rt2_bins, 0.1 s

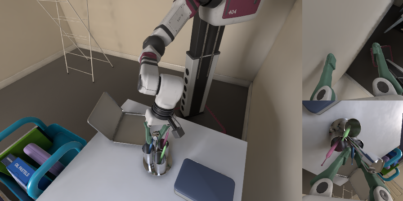R 456 -529 917, 9 -31 -95, 0 -95 31, 12. L 273 288 1285, 45 16 -88, 4 -99 -16, 100. Camera 724 -584 1376, -69 16 -70, 28 96 -6

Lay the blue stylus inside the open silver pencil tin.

0 128 128 128 128 128 128 254 128 128 128 128 128 128 0
